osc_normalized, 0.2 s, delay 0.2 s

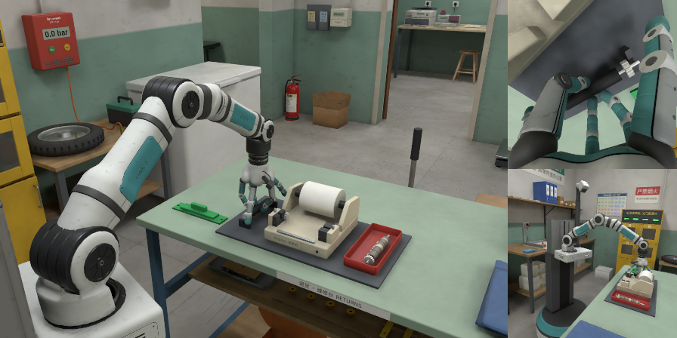R 674 254 47, -1 3 -100, -30 95 3, 22, tips 0 -19 146, 102 -33 138, 11 16 147, -11 16 147, -106 -35 135. Camera -114 -732 711, 57 72 -39, 78 -62 -2

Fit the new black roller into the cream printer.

[0.081, -0.026, 0.158, 0.106, -0.258, -0.177, 0.91, 0.000, 0.000, 0.000, 0.000, 0.000, 0.000, 0.000, 0.000, 0.000, 0.000, 0.000, 0.000, 0.000, 0.000, 0.000]
